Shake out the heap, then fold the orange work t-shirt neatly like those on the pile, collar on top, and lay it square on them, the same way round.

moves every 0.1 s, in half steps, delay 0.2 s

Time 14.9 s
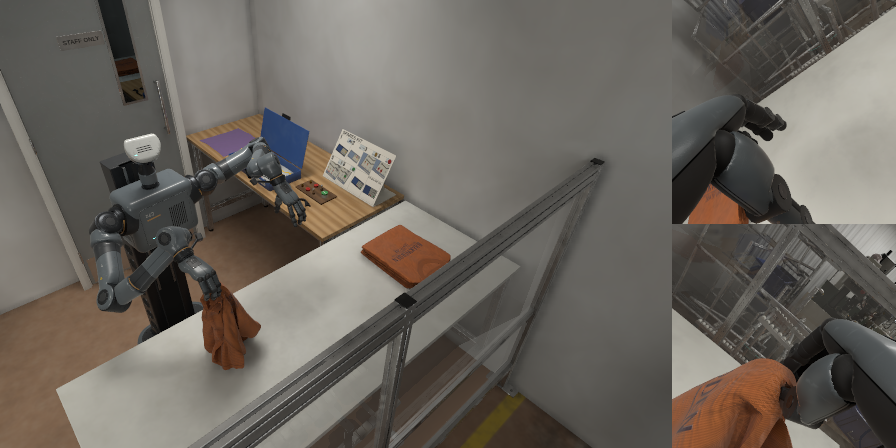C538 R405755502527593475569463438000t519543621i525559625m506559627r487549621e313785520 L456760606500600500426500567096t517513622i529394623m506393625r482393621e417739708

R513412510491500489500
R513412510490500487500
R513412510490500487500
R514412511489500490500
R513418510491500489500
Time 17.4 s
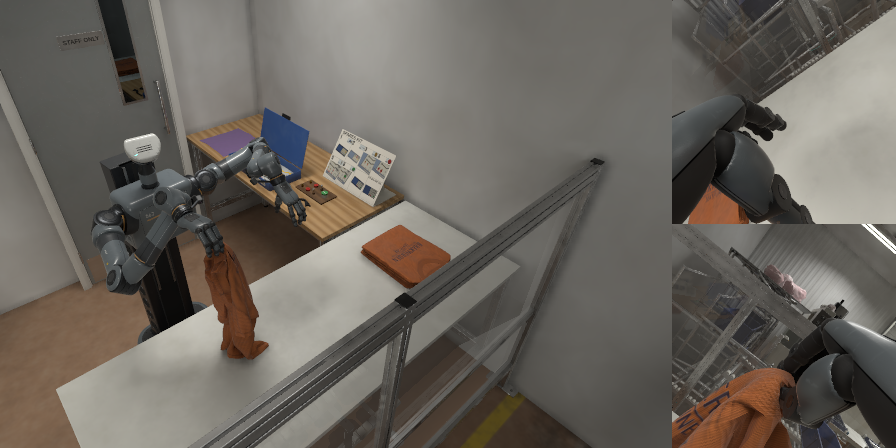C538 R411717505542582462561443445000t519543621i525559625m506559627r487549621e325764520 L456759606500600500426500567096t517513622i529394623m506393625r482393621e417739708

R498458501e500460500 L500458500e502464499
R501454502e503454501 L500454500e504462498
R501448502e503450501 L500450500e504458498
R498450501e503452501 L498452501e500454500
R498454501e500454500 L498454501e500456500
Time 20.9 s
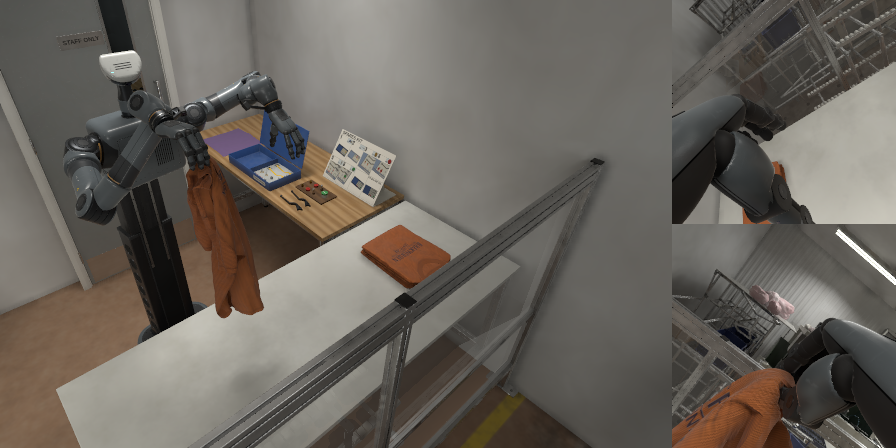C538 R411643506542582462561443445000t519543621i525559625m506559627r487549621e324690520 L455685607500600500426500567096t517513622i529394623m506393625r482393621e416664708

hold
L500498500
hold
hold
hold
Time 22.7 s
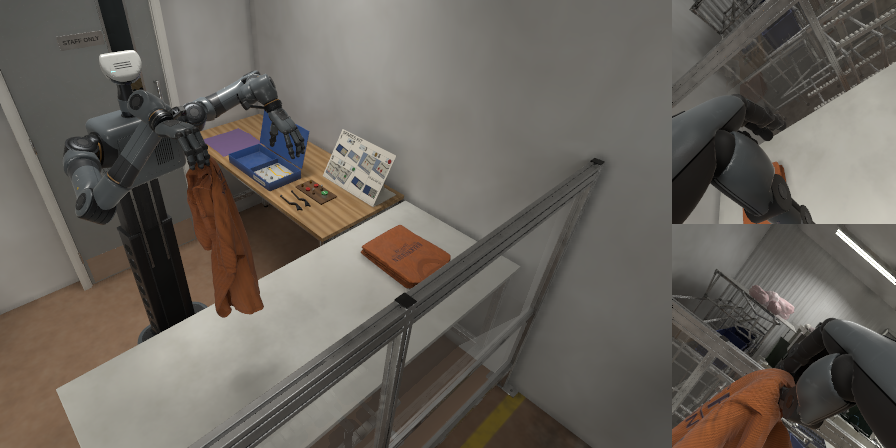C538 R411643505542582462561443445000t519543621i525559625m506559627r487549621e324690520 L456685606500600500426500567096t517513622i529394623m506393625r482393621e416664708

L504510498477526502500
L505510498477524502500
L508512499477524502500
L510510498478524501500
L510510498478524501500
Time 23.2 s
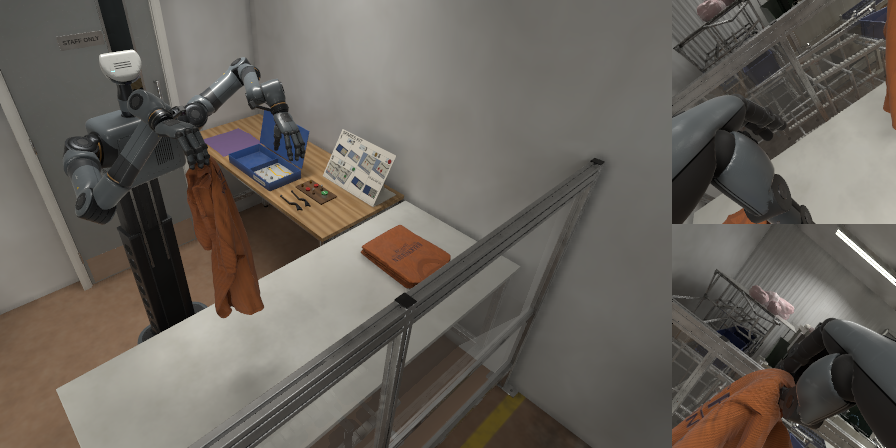C538 R411643506542582462561443445000t519543621i525559625m506559627r487549621e324690520 L457688605497598480444514581096t517513622i529394623m506393625r482393621e403651714

L508512499478526501500
L508512499478526501500
L507512497479526503500
L507512497479526503500
L507512497478526501500
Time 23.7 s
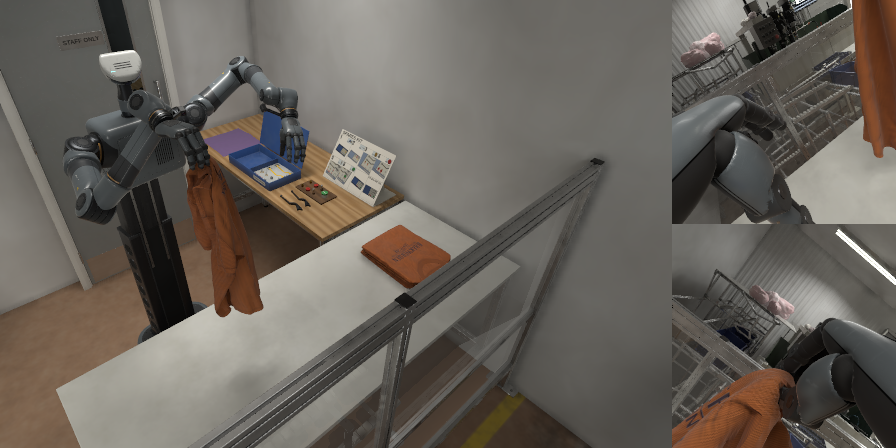C538 R411643506542582462561443445000t519543621i525559625m506559627r487549621e324690520 L459691604489592463464531588096t517513622i529394623m506393625r482393621e405654715

L507512495478524501500
L505510496483522501500
L505508496485520500500e526536491
L503508497487516501500e525558498
L505512502484518503500e528580499
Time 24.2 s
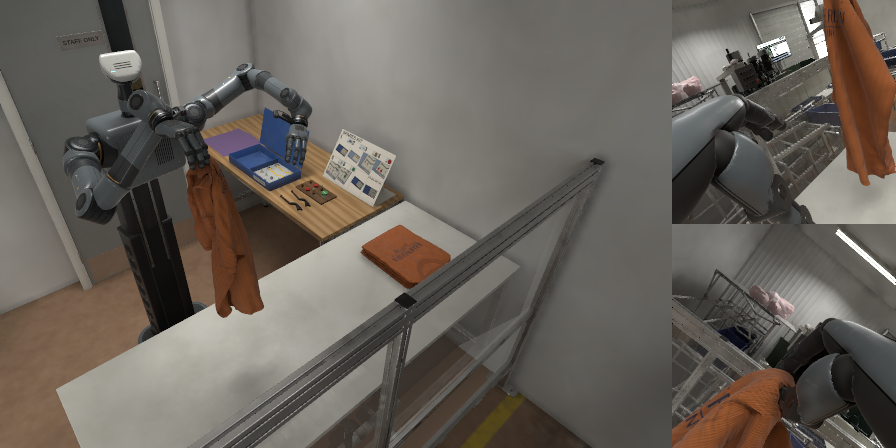C538 R411643505542582462561443445000t519543621i525559625m506559627r487549621e324690520 L461694602479584451483547587096t517513622i529394623m506393625r482393621e412661712

L510510502479522503500e528596494
L511510500478524501500e530602483
L511514495478524501500e528598470
L507512495485518500500e519570474
hold
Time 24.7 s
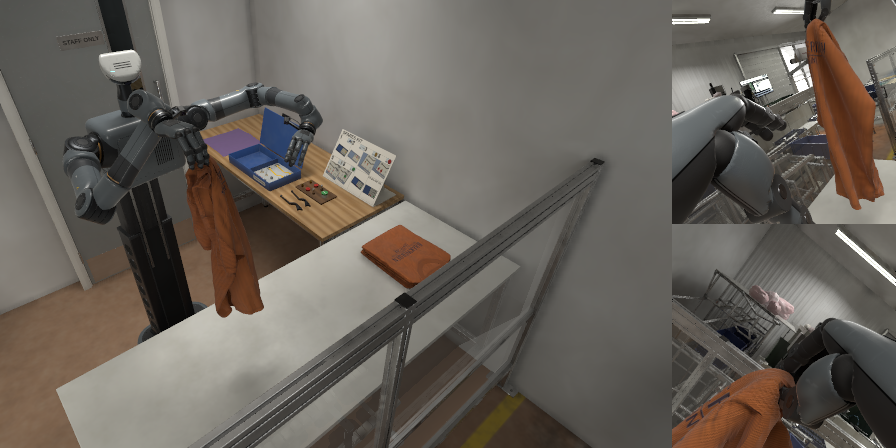C538 R411643506542582462561443445000t519543621i525559625m506559627r487549621e324690520 L463696601467575442498561579096t517513622i529394623m506393625r482393621e419685709

hold
hold
hold
hold
hold
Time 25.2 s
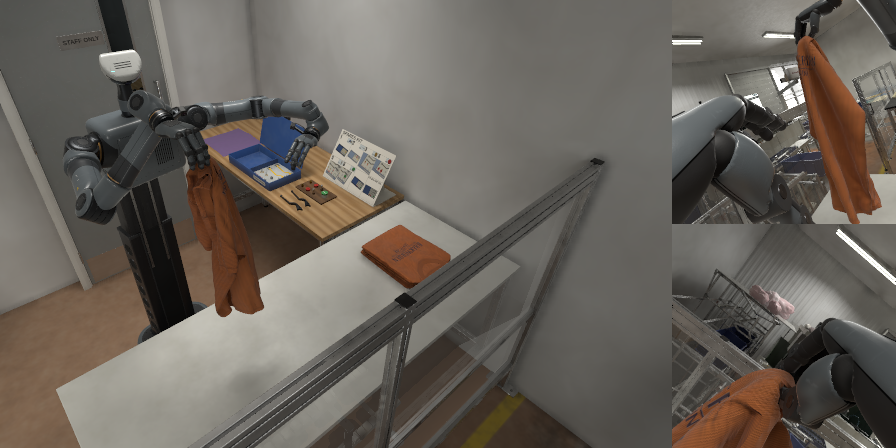C538 R411643505542582462561443445000t519543621i525559625m506559627r487549621e324690520 L463697601464572441503564577096t517513622i529394623m506393625r482393621e420688707

hold
hold
hold
hold
hold
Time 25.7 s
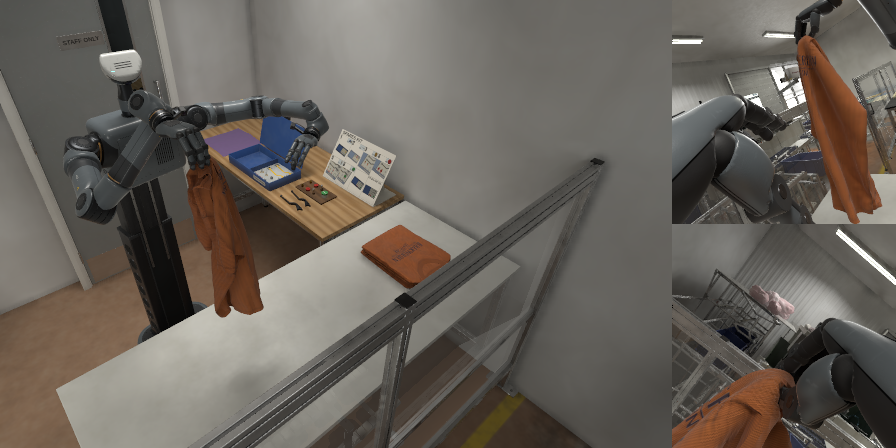C538 R411643505542582462561443445000t519543621i525559625m506559627r487549621e324690520 L463698601464572441503564577096t517513622i529394623m506393625r482393621e420688707

hold
hold
hold
hold
hold
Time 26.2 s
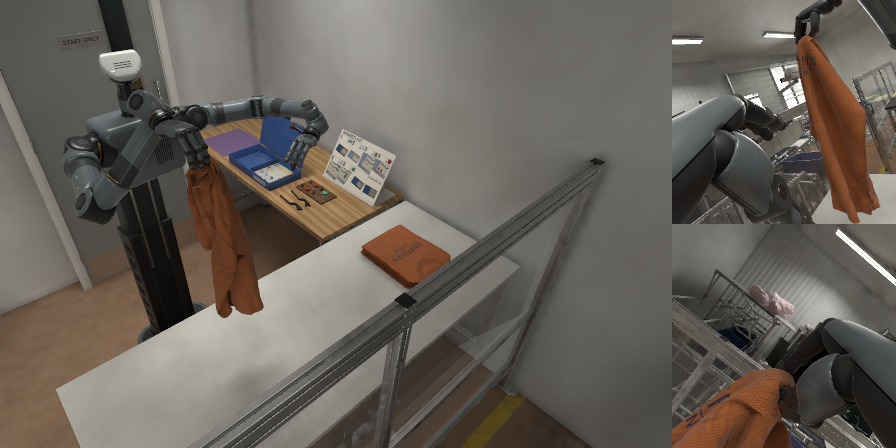C538 R411643505542582462561443445000t519543621i525559625m506559627r487549621e324690520 L463697601464572441503564577096t517513622i529394623m506393625r482393621e420688707

hold
hold
hold
hold
hold
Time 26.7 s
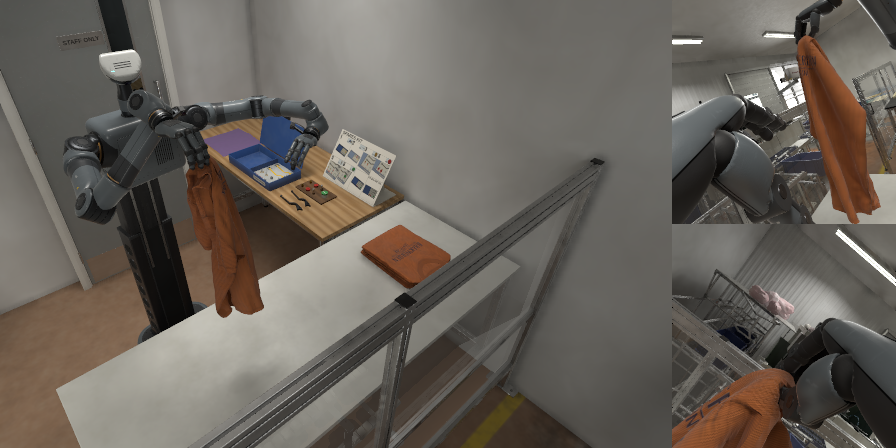C538 R411643505542582462561443445000t519543621i525559625m506559627r487549621e324690520 L463697601464572441503564577096t517513622i529394623m506393625r482393621e420688707

hold
hold
hold
hold
hold
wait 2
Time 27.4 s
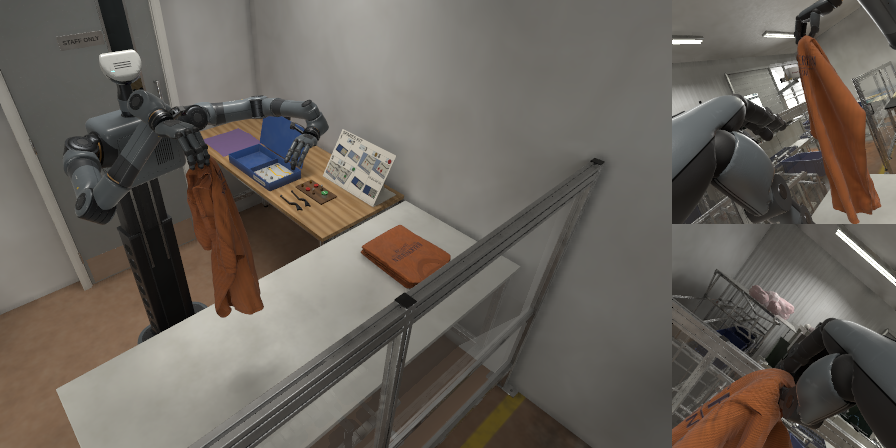C538 R411643505542582462561443445000t519543621i525559625m506559627r487549621e324690520 L463697601464572441503564577096t517513622i529394623m506393625r482393621e420688707

hold
hold
R498500501505510502500
R500500500510520502500
R501500502512524503500
R503502503512524503500t503525487
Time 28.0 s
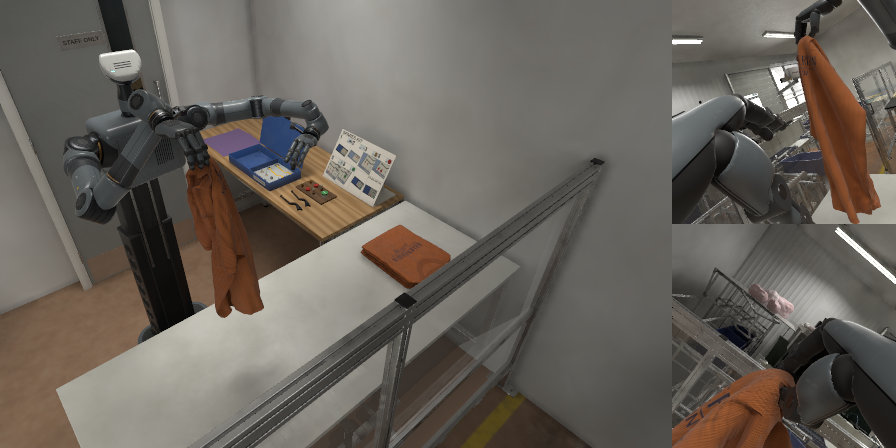C538 R411643505541583462560444442000t519543621i525559625m506559627r487549621e325689520 L463697601464572441503564577096t517513622i529394623m506393625r482393621e420688707

R503500501512526503500
R500500500514526502500
R498500501512524503500
R500502500512524503500
R500502500512524501500
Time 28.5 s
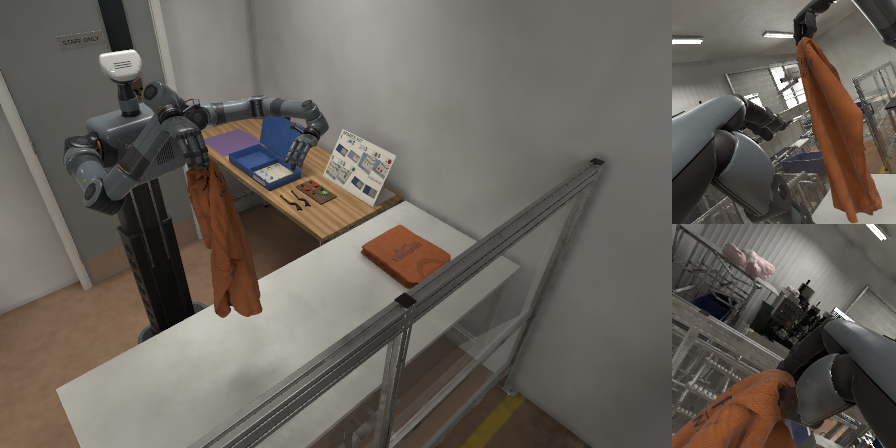C538 R411644506529589465544455422000t518543621i525559625m506559627r487549621e333682525 L463697601464572441503564577096t517513622i529394623m506393625r482393621e420688707

R500500500512524501500
R503500503512524503500e498450501
R503502503512524503500e460410478
R497502497512526503500e452404480
R493502494514524502500e466414497
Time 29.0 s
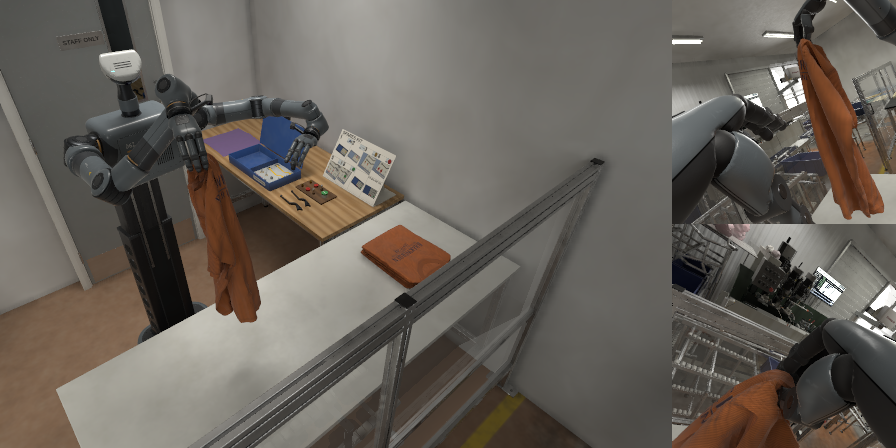C538 R412645506519593470527465410000t518543621i525559625m506559627r487549621e333670526 L463698601464572441503564577096t517513622i529394623m506393625r482393621e420688707

R497502497514524502500e481424511
R499502498514524502500e488434518
R502500499514524502500e495440524
R502502499512524503500e501448528
R500502500512524503500e507452532
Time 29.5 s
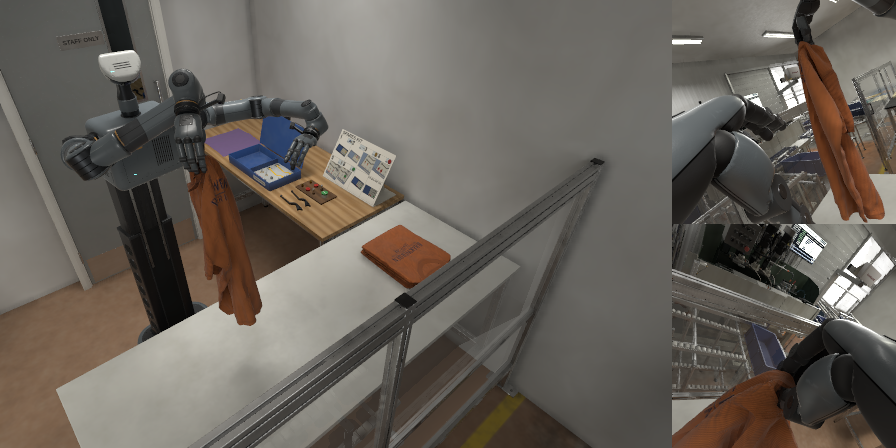C538 R411646505510597478505478403000t517543621i525558625m506559627r487549621e328651528 L463697601464572441503564577096t517513622i529394623m506393625r482393621e420689707

R497502499512524503500e511458535
R497500499512524503500e515462539
R499500498512524503500e519468542
R502500499512524501500e524472544
R502502499512524501500e528480549
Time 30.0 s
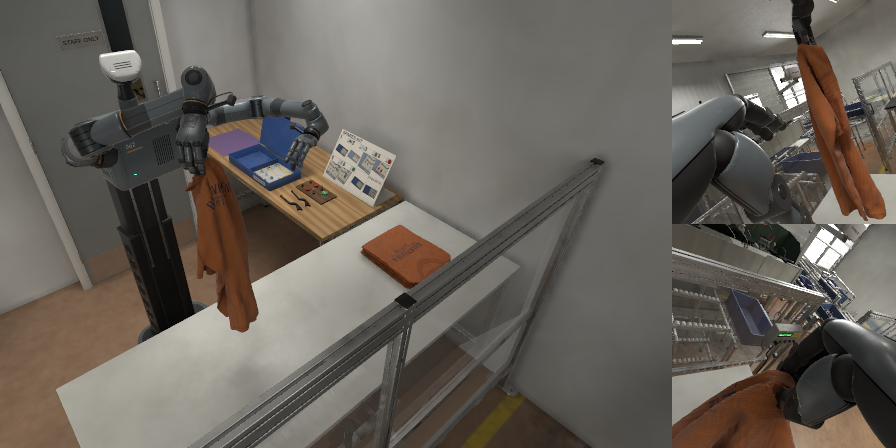C538 R411647505504599487486488402000t517543621i525558625m506559627r487549621e330641536 L463697601464572441503564577096t517513622i529394623m506393625r482393621e420689707

R500504500512524503500e536486556
R499502498512522503500e542494560
R500498500507514501500
hold
Rt504525487
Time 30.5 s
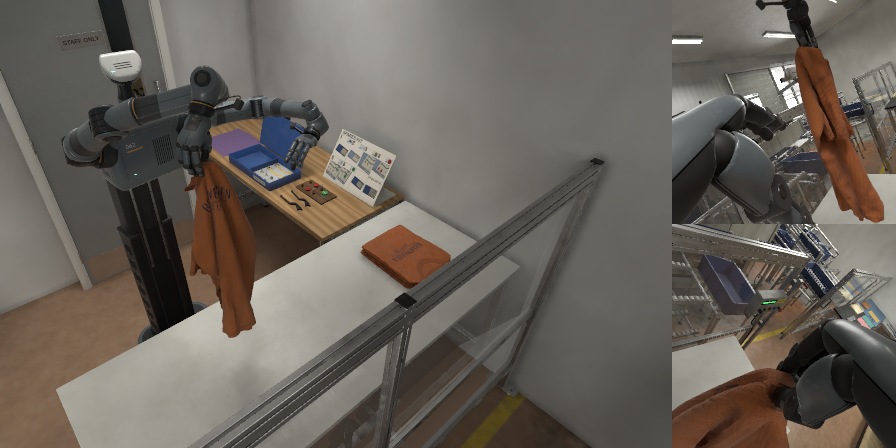C538 R411647505500600500463499407000t517544621i524558625m506557626r487549621e340637551 L463697601464572441503564577096t517513622i529394623m506393625r482393621e420688707

hold
hold
hold
hold
hold
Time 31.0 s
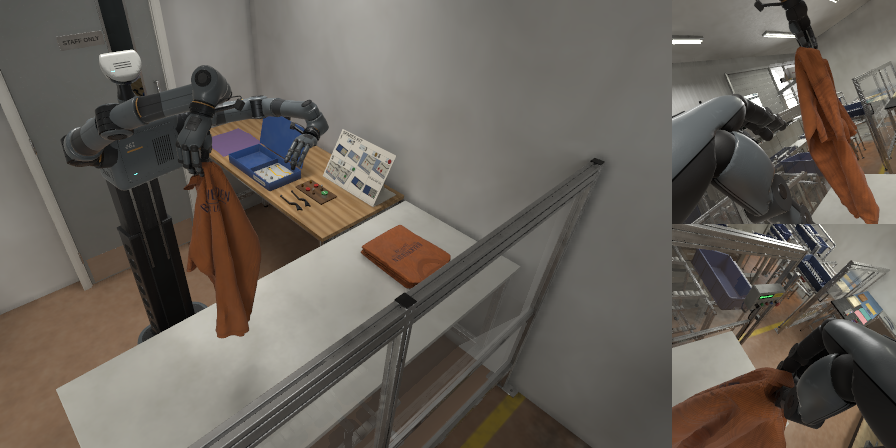C538 R411647505500600500462500407000t517544621i524558625m506555625r487549621e340637552 L463697601464572441503564577096t517513622i529394623m506393625r482393621e420688707

R498498501
hold
hold
hold
hold
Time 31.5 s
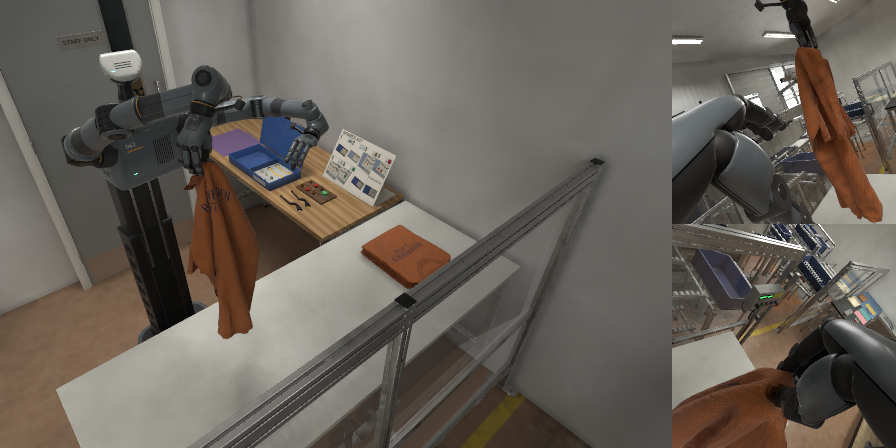C538 R411647506499600500462500407000t517544621i524558625m506555625r487549621e340637551 L463697601464572441503564577096t517513622i529394623m506393625r482393621e420688707

hold
hold
hold
hold
hold
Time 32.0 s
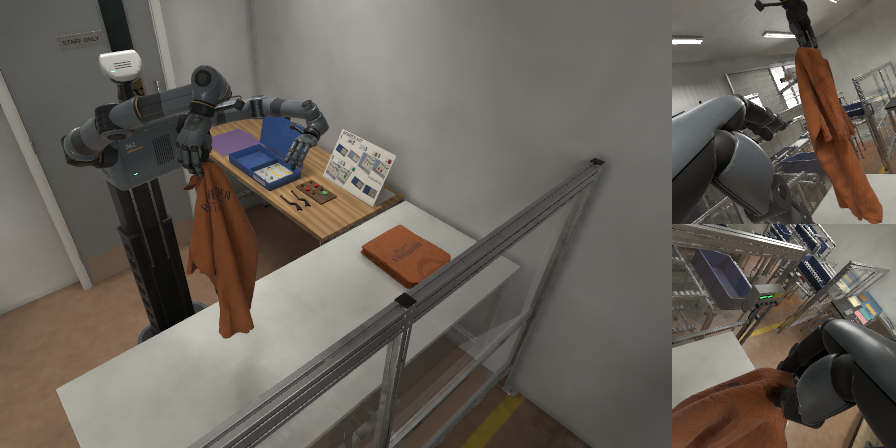C538 R411647506500600500462500407000t517544621i524558625m506555625r487549621e340637551 L463697601464572441503564577096t517513622i529394623m506393625r482393621e420688707

hold
hold
hold
hold
hold
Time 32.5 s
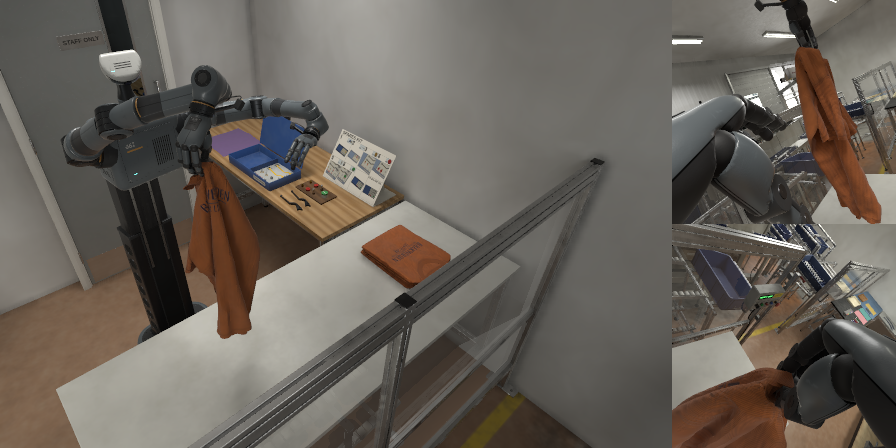C538 R411647505500600500462500407000t517544621i524558625m506555625r487549621e340637551 L463697601464572441503564577096t517513622i529394623m506393625r482393621e420688707

hold
hold
hold
hold
hold
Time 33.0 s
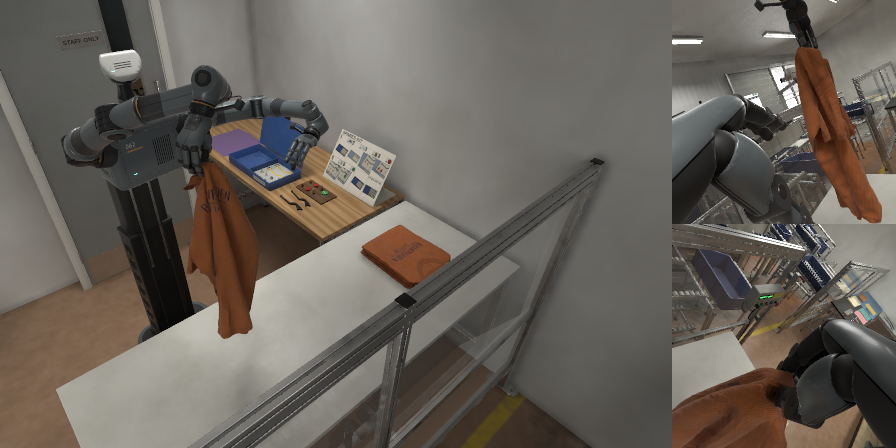C538 R411647505500600500462500407000t517544621i524558625m506555625r487549621e340637551 L463697601464572441503564577096t517513622i529394623m506393625r482393621e420688707

hold
hold
L484494488494502487500t500496501i500504501m500504500r500505500e497508503
L467488475488504477500t500491502i499509501m500510500r501510500e492524508
L458486468485504472500t500495501i500502501m500502500r501506500e492536506
L458486470486504469500t500482503i499509502m500507500r500505500e494538501
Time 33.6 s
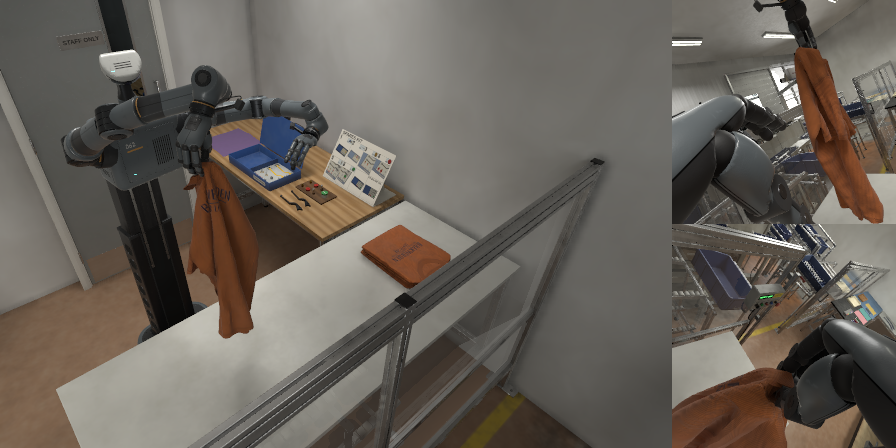C538 R411647506500600500462500407000t517544621i524558625m506555625r487549621e340637552 L461697599468573439508566575096t517511623i529397624m506395625r482396621e420691707

L458486470486504469500t500497500i500503500m500504500e495538498
L458484470484504470500t500490501i500507501m500504500e496536495
L460486469485504472500t500505499i501493498
L463486470485504472500i501494497
L461488471485506472500
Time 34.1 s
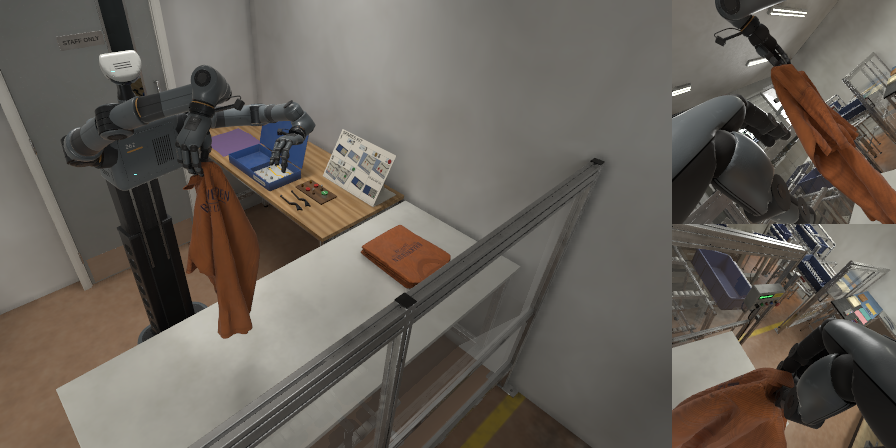C538 R411647505500600500462500407000t517544621i524558625m506555625r487549621e340637552 L451693590485570430529570565075t517498625i528409627m506403625r483403621e418700707

L458488470487506471500i500498498
L458486470486504469500t500497500i500499500m500502500
L460486469484504470500t500484501i500507502m500505500
L460488469485504472500t500498500i500503500m500501500e503506492
L460490469485504472500t500505499i500500499m500498500e503506492
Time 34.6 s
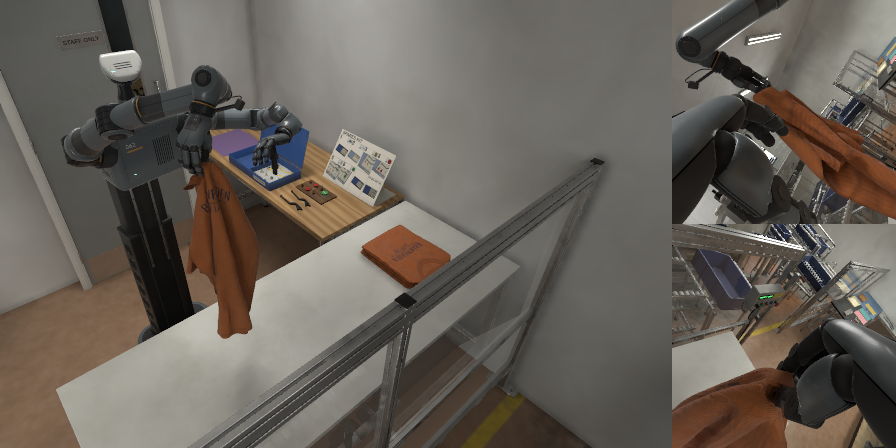C538 R411647506499600500462499407000t517544621i524558625m506555625r487549621e340637552 L442690583499564423549567555083t517502624i528402625m506403625r483403621e418702706

L461488471485504472500e504504489
L461488471485506472500e507504486
L463488470487504471500e508502488
L462488469486504469500e508508483
L460488469484504470500e508506483
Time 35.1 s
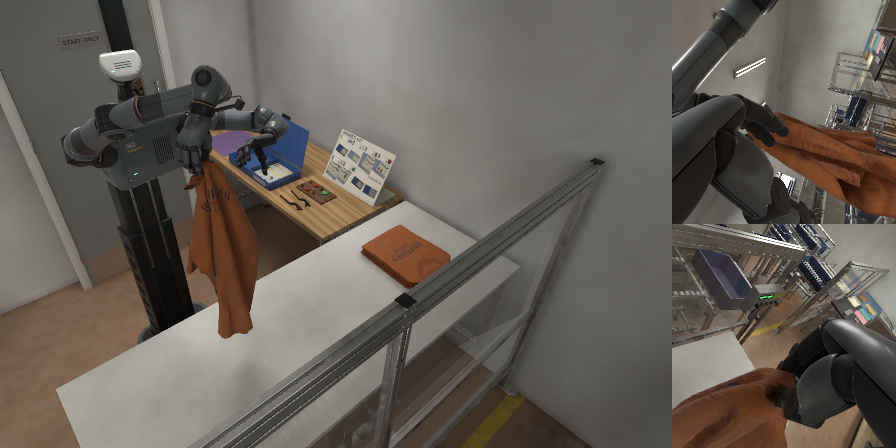C538 R411647506500600500462500407000t517544621i524558625m506555625r487549621e340637552 L431686573513550414570556543082t517502624i528404625m506403625r483403621e420704703

L461488471485504472500e509502481
L463490470485504472500e510500483
L463490470485506472500
L463490470487506471500
L462490469486504469500
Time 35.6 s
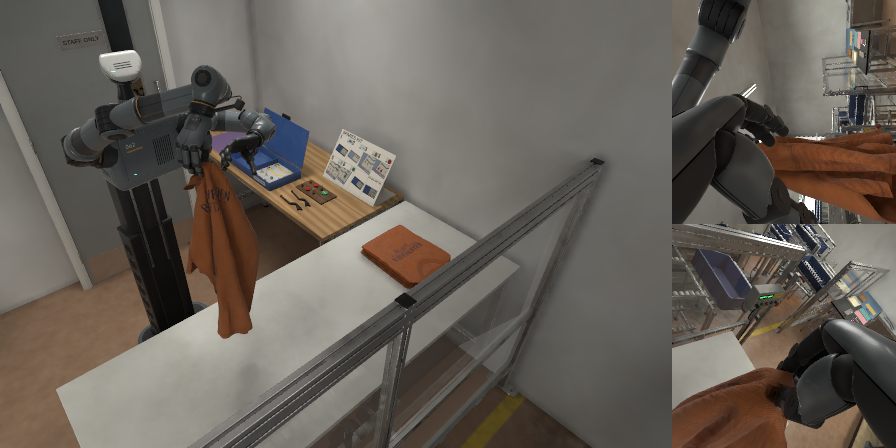C538 R411647505500600500462500407000t517544621i524558625m506555625r487549621e340637552 L422682565521533408585540534082t517503624i528404625m506403625r483403621e423705698

L462488469484504470500
L461488471485504472500e512494477
L463490470485504472500e513488475
L463490470487504471500
L464488468487504471500
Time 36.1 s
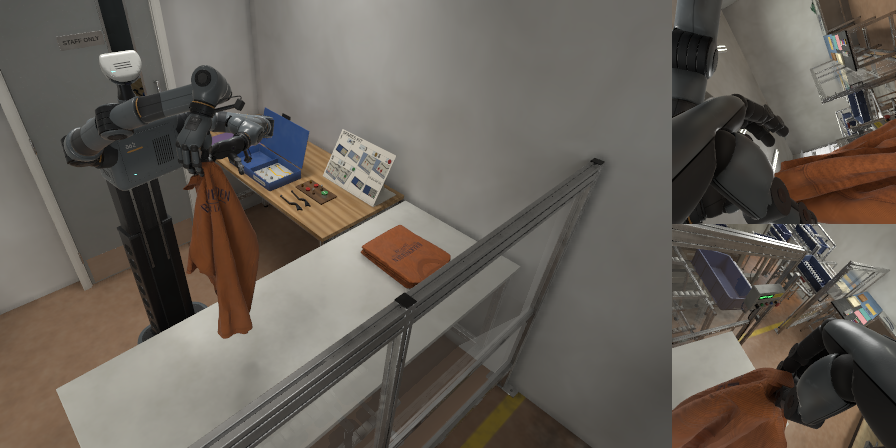C538 R411647505499600500462499407000t517544621i524558625m506555625r487549621e340637551 L412679556524515404595519526082t517503624i528404625m506403625r483403621e426703691

L467490471486504473500
L479494483490504482500
L491498495
hold
hold
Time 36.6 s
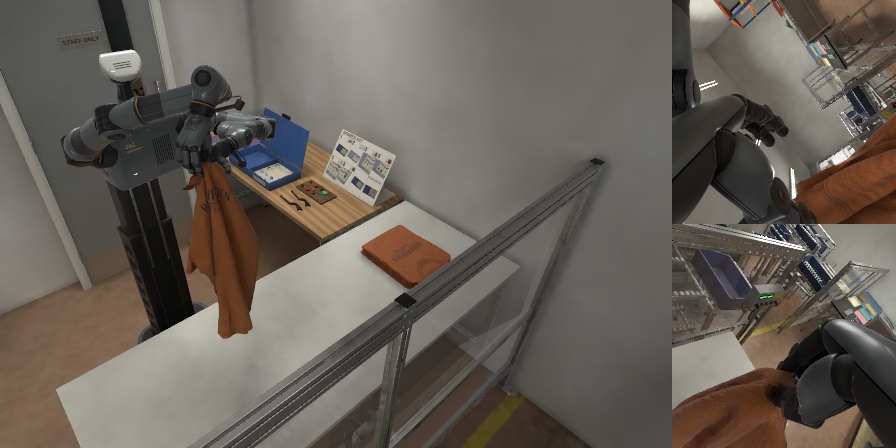C538 R411647505500600500462500407000t517544621i524558625m506555625r487549621e340637551 L404676549522500403597500522082t517503624i528404625m506403625r483403621e429702685

hold
hold
hold
hold
hold
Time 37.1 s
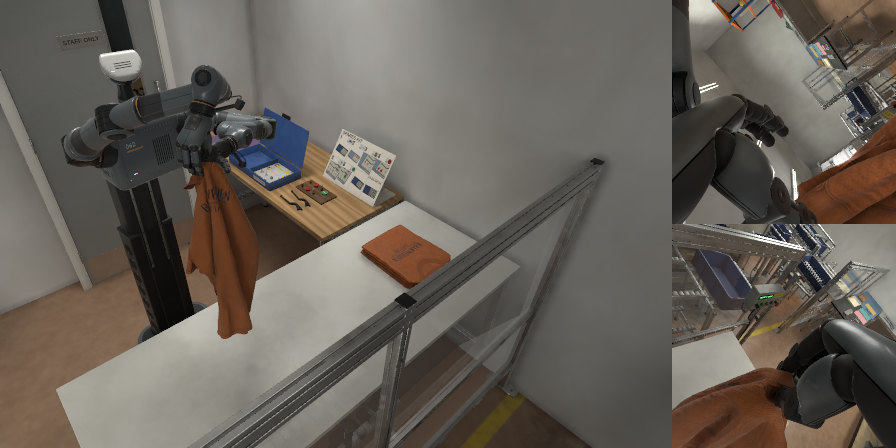C538 R411647506500600500462500407000t517544621i524558625m506555625r487549621e340637551 L404676550522500402598500522082t517503624i528404625m506403625r483403621e429702685

hold
hold
hold
hold
hold
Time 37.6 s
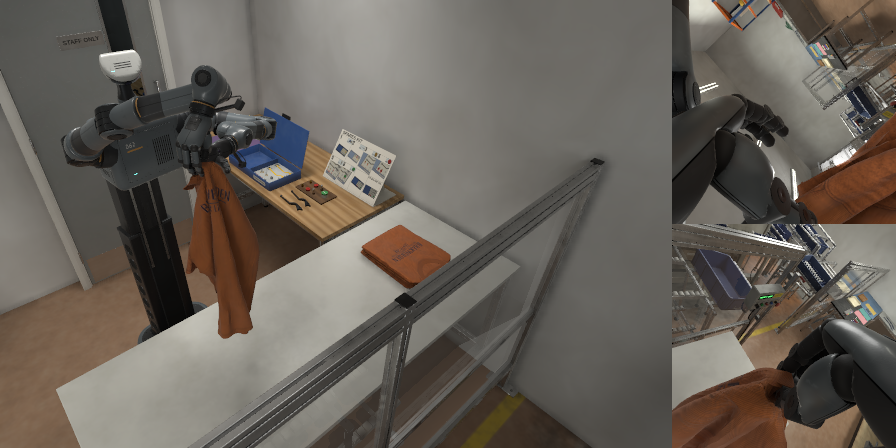C538 R411647506500600500462500407000t517544621i524558625m506555625r487549621e340637551 L404676550522500402598500522082t517503624i528404625m506403625r483403621e429702685

hold
hold
hold
hold
hold
L504500483t500498500i500503500m500502500r500502500
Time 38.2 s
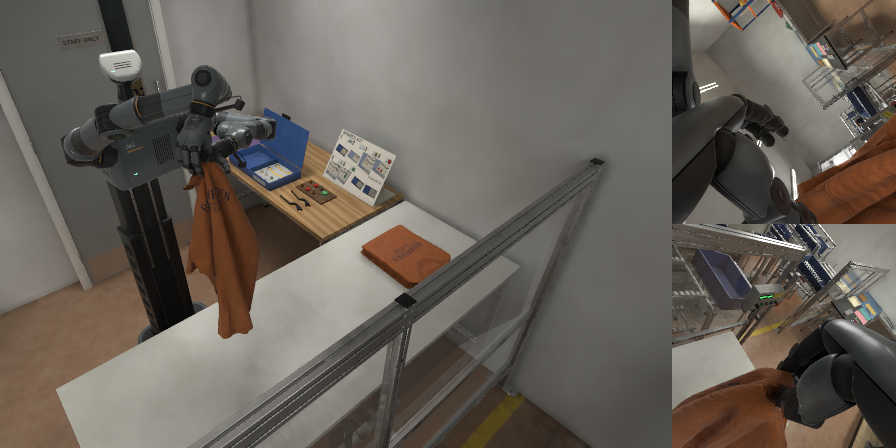C538 R411647505500600500462500407000t517544621i524558625m506555625r487549621e340637551 L404676549522500402598500522082t517503624i528404625m506403625r483403621e429702685

L507500466t500495500i499506500m500505500r500505500
L508502459t500495500
L509502457t500495500i499506500m500505500r500505500
L508502459t500495500m500505500r500505500
L507500462m500501500r500505500
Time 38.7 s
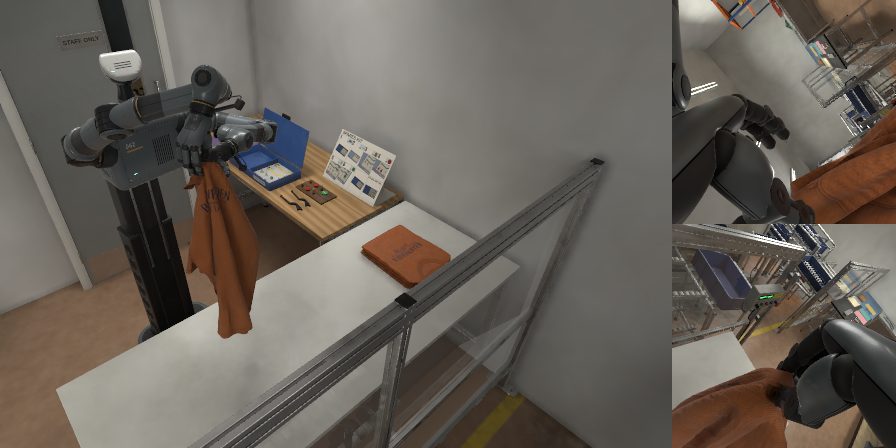C538 R411647505500600500462499407000t517544621i524558625m506555625r487549621e340637551 L406676541522500402598500522072t517497624i528410625m506408625r483408621e430703676

L508500464t500486500i499508500m500504500
L509500461t500497500i500503500m500501500
L509502461t500502500i500499500m500502500
L508502459
L508502459502498499500
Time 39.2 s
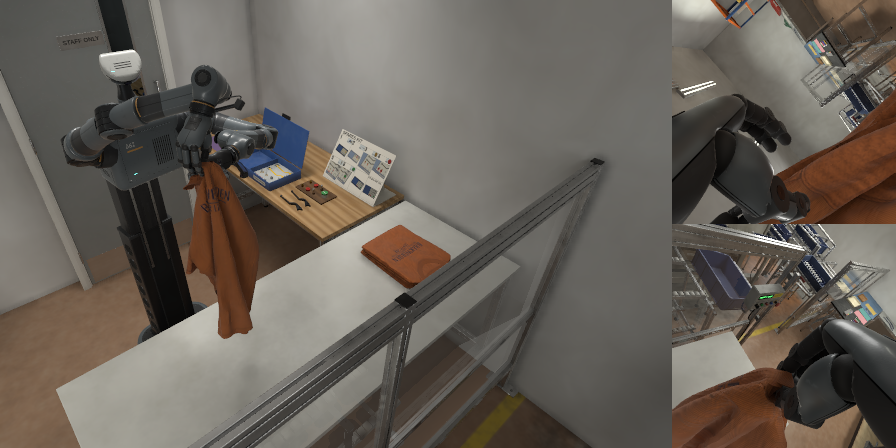C538 R411647506500600500462499407000t517544621i524558625m506555625r487549621e340637551 L408677532522500402598500522057t517488624i527417625m506412625r484413621e431704668

L509500461
L507500462500500500500
L506500464
L504500479
hold
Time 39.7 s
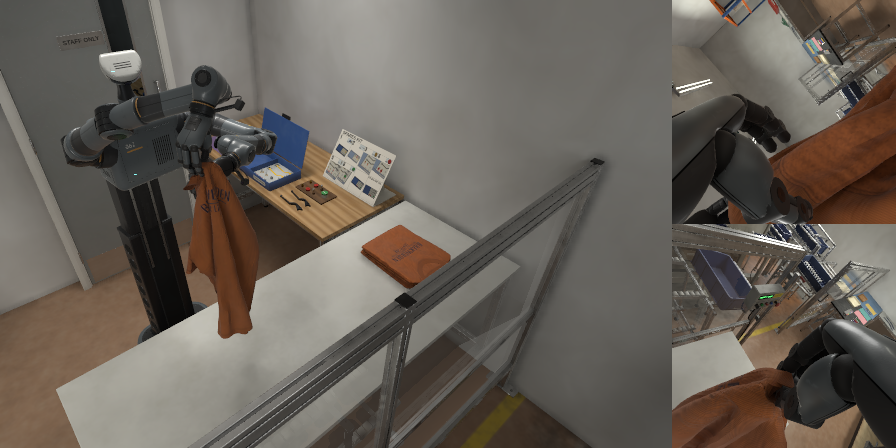C538 R411647505500600500462499407000t517544621i524558625m506555625r487549621e340637551 L411677520522500403597500522064t517493624i527413625m506413625r484413621e430704655

L501500502
hold
hold
hold
hold
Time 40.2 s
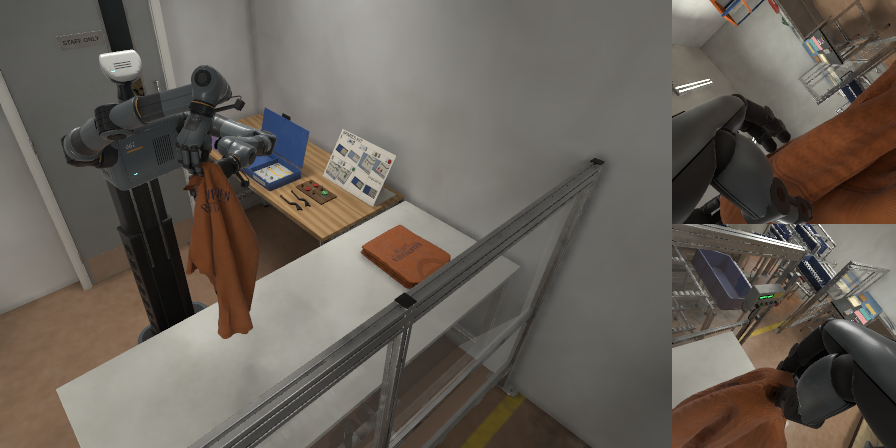C538 R411647506500600500462500407000t517544621i524558625m506555625r487549621e340637551 L411677519522500403597500522064t517493624i527413625m506413625r484413621e430704654

hold
hold
hold
hold
hold
hold
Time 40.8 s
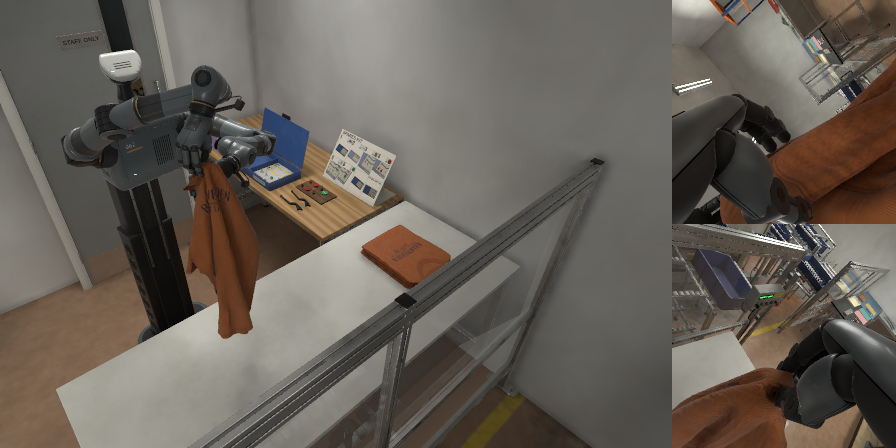C538 R411647505500600500462500407000t517544621i524558625m506555625r487549621e340637551 L411677519522500403597500522064t517493624i527413625m506413625r484413621e430704654

hold
Lt500499500i500501500m500501500r500501500
Lt500494500i499507500m500507500r501507500
Lt500489500i499512500m500512500r501512500
Lt500489500i499512500m500512500r501512500
Lt500490500i499510500m500510500r501510500
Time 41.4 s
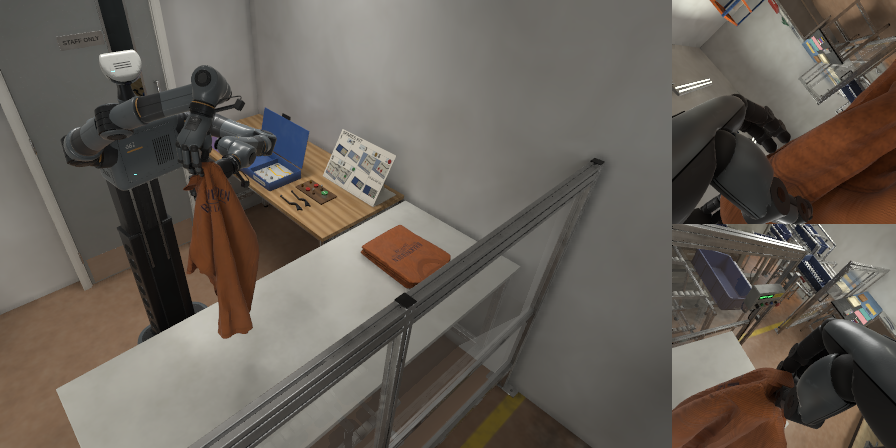C538 R411647505500600500462500407000t517544621i524558625m506555625r487549621e340637551 L411677519522500403597500522057t517490624i527417625m506416625r484417621e430704654

Lt500496500i500505500
Lt500498500i500503500
Lt500497500
Lt500491498i500506499m500503499r501506500
Lt501480495i499512497m500507498r501507500
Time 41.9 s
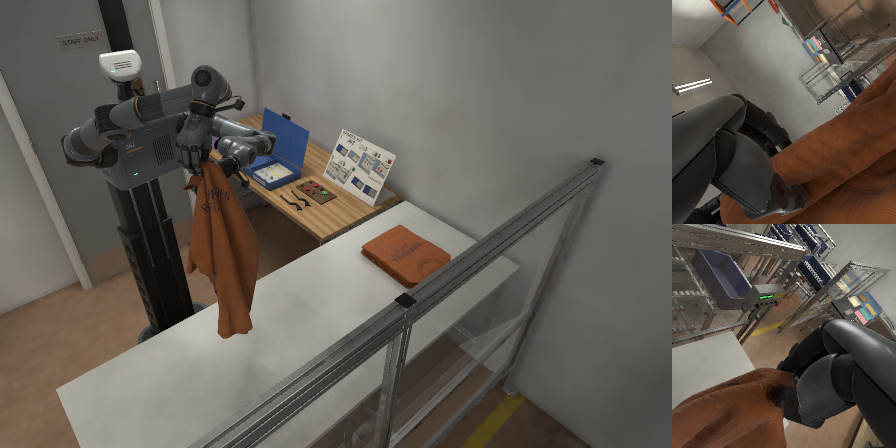C538 R411647505500600500462500407000t517544621i524558625m506555625r487549621e340637551 L411677519522500403597500522034t517480624i526429625m506429625r485429621e430704654

Lt502474492i499516496m500510497
Lt503473490i499516495m500510497r500504500
Lt502481492i499512496m500509498r500504500
Li499511497m500507499r500505500
Lt502485494i499513496m500507499r500505500
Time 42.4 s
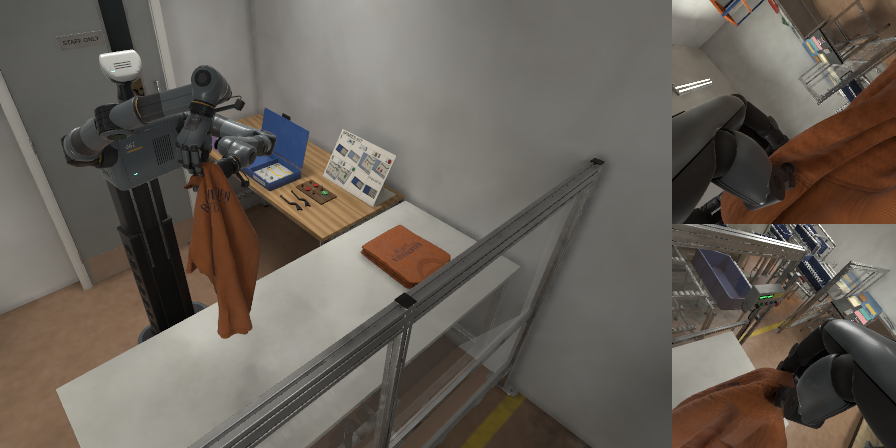C538 R411647505500600500462500407000t517544621i524558625m506555625r487549621e340637551 L411677519522500403597500522000t518456618i525442622m506440622r486437621e430704654

Lt503485493i499515495m500506499r500505500
Lt503483492i499516494m500507498r500505500
Lt503482492i499517494m500508498r500504500
Lr500503500
Lt503480491i499518493m500508497r500503500
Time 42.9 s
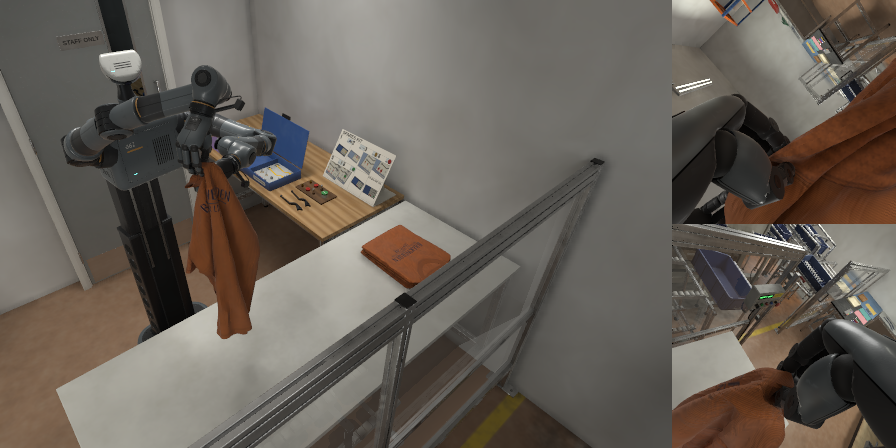C538 R411647505500600500462500407000t517544621i524558625m506555625r487549621e340637551 L411677519522500403597500522000t517456619i524443624m506444623r487445621e430704654

Lt503479490i498519492m500509496r500503500
hold
Lr500502500
Lt504478489i498520491m500509496
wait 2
Li498521491m500509496
Lr500501500
R501498502 L499496503501500506500m500510496
R503496503497496499500 L499492503500500520500t504477489e500502504
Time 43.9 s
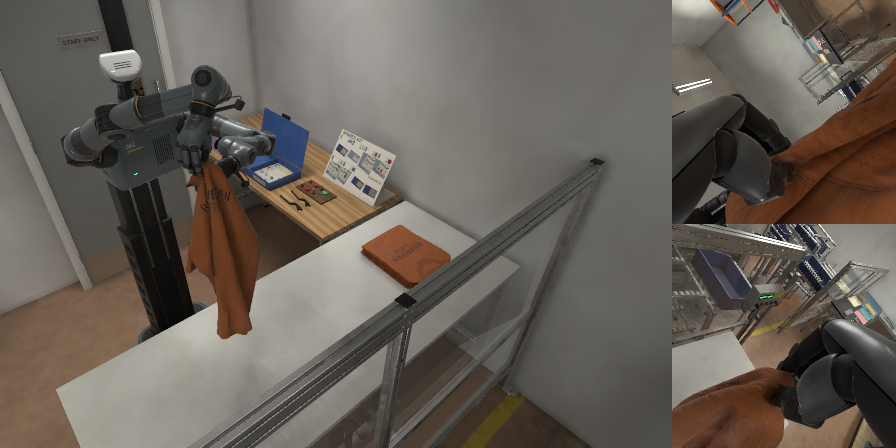C538 R411647505500600500462500407000t517544621i524558625m506555625r487549621e340637551 L411677519522500403597500522000t517456620i524443625m506445624r487449621e430704654

R505496502496492500500 L498488505498500529500i498521491r500501499
R505494502496492500500 L499488507499500533500t504476488m500510495
R506496504496492500500 L496486506500500535500i498522491r500501500
R508496503496492500500 L498486505498500536500i498522490r500501500
R508496503496492500500 L498486505497500534500t504475487
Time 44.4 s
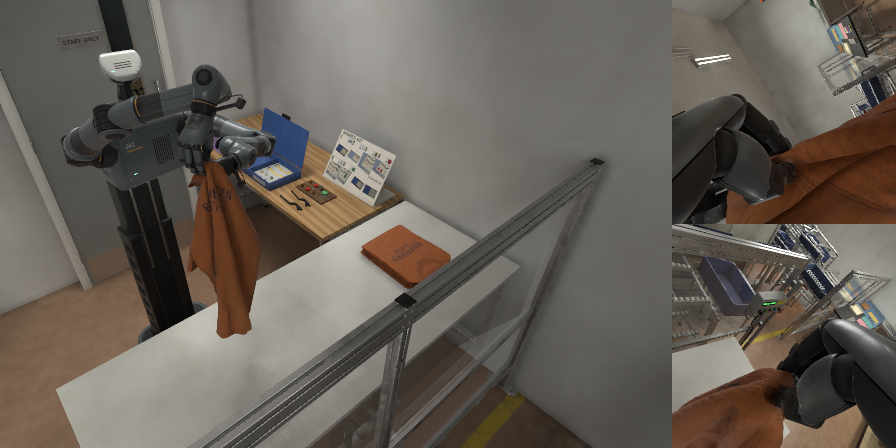C538 R413647506500600496468496405000t517544621i524558625m506555625r487549621e339636551 L411674520522506403594525523000t517456621i524443625m506445625r487450621e430706655

R506496504496492500500 L499486507497500534500i498522490m500511495r500501500
R505496502496492500500 L499486507499500533500
R505494502496492500500 L498488505499500533500
R506496504495492502500 L498488505497500534500i498523490r500501500
R508496503495492502500 L498488505497500534500
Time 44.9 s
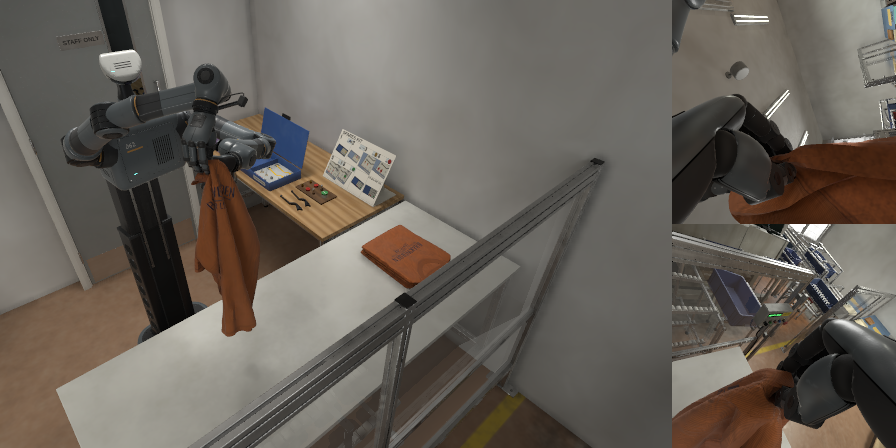C538 R415646506500600492475492403000t517544621i524558625m506555625r487549621e338635550 L411671522519511402582553522000t517456621i524443625m506446625r487451621e429709656

R508496503496492500500 L498486505497500534500
R508496503496494500500 L500488504499500533500t504474487
R505496502496494500500 L500488504499500533500
R505496502496492500500 L498488505497500534500
R505496502496492500500 L499488507497498534500m500511494
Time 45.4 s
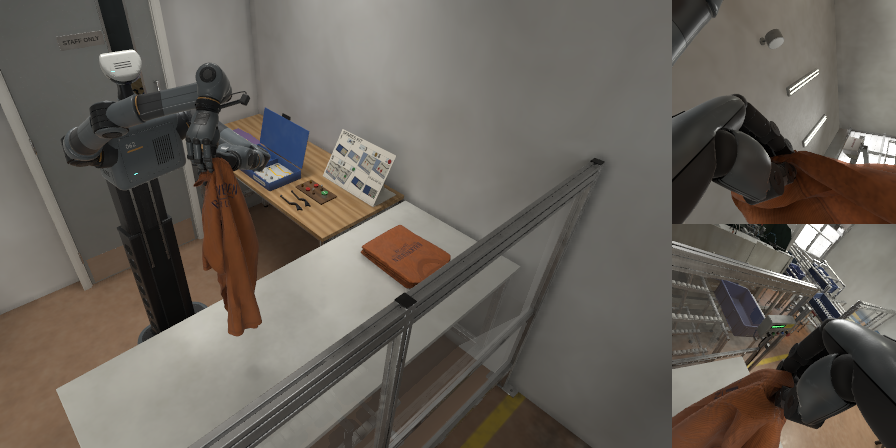C538 R417645507499599488481488403000t517544621i524558625m506555625r487549621e337635550 L411668523514515402561576521000t517457621i524443626m506446625r487452621e420724651

R505496502496492500500 L499486507499498533500t504474486
R506496504496492500500 L498486505499500533500i498524489
R506494504496492500500 L498488505497500534500
R508496503496492500500 L500488504497500534500e445532470
R508496503496492500500 L501488506499500533500e453524473
